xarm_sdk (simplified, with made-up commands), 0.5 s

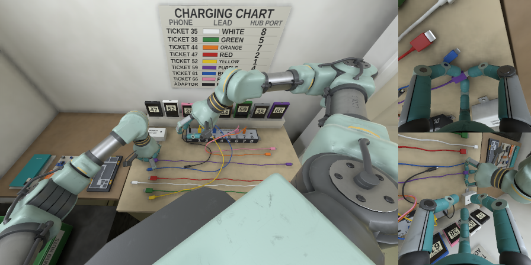R 414 -198 181, 34 52 -79, 80 28 53, 26, tips 0 -21 147, 18 11 146, -19 10 147. L 484 -55 -1, 0 0 -100, 56 83 0, 17, tips 0 16 131, 15 -8 132, -15 -8 132. Base. Head -33 50. Camera 90 -45 599, 54 -35 -77, -54 -84 0
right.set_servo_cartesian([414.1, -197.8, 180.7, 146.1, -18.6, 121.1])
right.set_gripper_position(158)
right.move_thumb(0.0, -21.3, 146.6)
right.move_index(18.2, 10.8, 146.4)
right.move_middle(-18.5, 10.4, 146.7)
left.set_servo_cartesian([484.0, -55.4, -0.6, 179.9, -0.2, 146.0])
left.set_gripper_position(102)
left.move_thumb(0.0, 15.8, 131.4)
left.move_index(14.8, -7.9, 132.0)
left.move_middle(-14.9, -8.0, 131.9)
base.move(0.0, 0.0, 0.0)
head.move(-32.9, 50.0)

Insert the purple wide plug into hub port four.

right.set_servo_cartesian([435.5, -167.0, 182.7, 145.9, -18.3, 121.2])
right.set_gripper_position(196)
right.move_thumb(0.0, -24.7, 146.6)
right.move_index(20.8, 12.5, 146.4)
right.move_middle(-21.2, 12.2, 146.7)
left.set_servo_cartesian([486.9, -65.4, 42.5, 191.2, -0.1, 146.0])
left.set_gripper_position(12)
left.move_thumb(0.0, 14.8, 130.6)
left.move_index(10.8, -6.5, 129.6)
left.move_middle(-11.0, -6.6, 129.5)
